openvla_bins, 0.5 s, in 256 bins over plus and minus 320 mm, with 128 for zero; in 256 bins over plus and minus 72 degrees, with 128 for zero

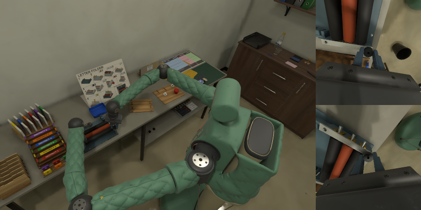R -316 160 1412, -9 69 71, 99 12 2, 26. L -502 261 1292, -9 69 72, 61 61 -51, 26. Base. Camera 2052, 9 -68 -72

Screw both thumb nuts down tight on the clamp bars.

128 128 128 126 143 144 0 128 128 128 127 144 144 0 128 128 128
